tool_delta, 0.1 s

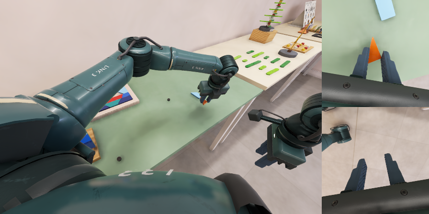R 309 379 152, 0 100 0, 52 0 86, 35. L 216 405 440, -2 96 26, 99 -1 10, 23. Base. Head 29 46. Camera 460, 0 72 70, 100 0 0

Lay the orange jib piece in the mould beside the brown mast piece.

R500500500 L518435496500500502490 B500500500 E500500
